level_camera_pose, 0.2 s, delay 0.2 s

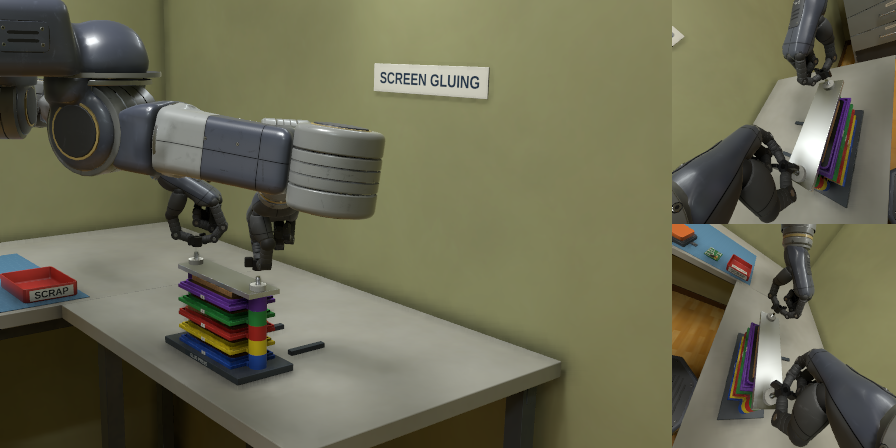R -107 330 1229, 0 100 0, -23 0 97, 5, tips 18 33 106, 18 60 108, 6 45 63, -10 43 56, -22 42 51. L -230 330 1384, 0 100 0, -100 0 3, 4, tips 18 -33 106, 19 -60 108, 7 -44 63, -10 -43 56, -22 -42 50. Base. Camera 500, 0 20 98, 100 -2 0
R473583557500600500477500597005t500500500i500500500m500500500r500500500l500500500 L443582596500600500400500503004t500500500i500500500m500500500r500500500l500500500 B500500500

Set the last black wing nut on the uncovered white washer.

R473585557500600500477500597000t501508496i502491495r500499501 L442585596500600500400500503000t501492496i501509496
